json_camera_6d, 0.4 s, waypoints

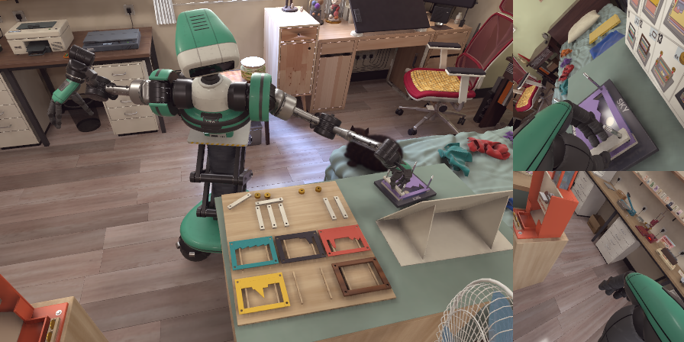R -655 -188 1147, 0 75 66, -72 46 -52, 96, tips 15 -12 123, 21 106 124, 4 106 125, -13 107 122, -28 104 102. L 547 57 1247, -1 73 68, -93 25 -27, 12, tips 15 -33 124, 24 -60 125, 6 -61 124, -10 -43 56, -22 -41 51. Base. Camera 925, 0 -75 -66
{"right": {"position": [-0.655, -0.188, 1.147], "rotation": [0.696, 0.473, -0.540, -0.718, 0.461, -0.522], "gripper": 0.096, "thumb": [0.015, -0.012, 0.123], "index": [0.021, 0.106, 0.124], "middle": [0.004, 0.106, 0.125], "ring": [-0.013, 0.107, 0.122], "little": [-0.028, 0.104, 0.102]}, "left": {"position": [0.547, 0.057, 1.247], "rotation": [0.368, 0.636, -0.679, -0.930, 0.245, -0.274], "gripper": 0.012, "thumb": [0.015, -0.033, 0.124], "index": [0.024, -0.060, 0.125], "middle": [0.006, -0.061, 0.124], "ring": [-0.010, -0.043, 0.056], "little": [-0.022, -0.041, 0.051]}, "base": [0.000, 0.000, 0.000]}

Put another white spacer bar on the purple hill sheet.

{"right": {"position": [-0.655, -0.188, 1.147], "rotation": [0.696, 0.473, -0.540, -0.718, 0.461, -0.522], "gripper": 0.096, "thumb": [0.015, -0.012, 0.123], "index": [0.021, 0.106, 0.124], "middle": [0.004, 0.106, 0.125], "ring": [-0.013, 0.107, 0.122], "little": [-0.028, 0.104, 0.102]}, "left": {"position": [0.546, 0.070, 1.259], "rotation": [0.368, 0.635, -0.679, -0.930, 0.246, -0.274], "gripper": 0.000, "thumb": [0.015, -0.043, 0.122], "index": [0.023, -0.054, 0.124], "middle": [0.005, -0.056, 0.123], "ring": [-0.011, -0.043, 0.056], "little": [-0.021, -0.041, 0.051]}, "base": [0.000, 0.000, 0.000]}
